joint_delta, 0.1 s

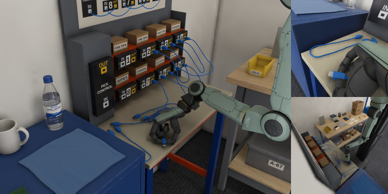R joints 4 -10 102 43 -79 -37, 413 147 0, -26 36 -90, 80 61 1, 2, tips 20 41 128, 26 69 131, 8 55 75, -14 51 66. Torso joints 735. Base. Camera -176 830 714, 63 -61 -48, -69 -72 2

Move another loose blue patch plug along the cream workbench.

R503504491503496502498t504520490i502481488m500500500r500500501 B500500500
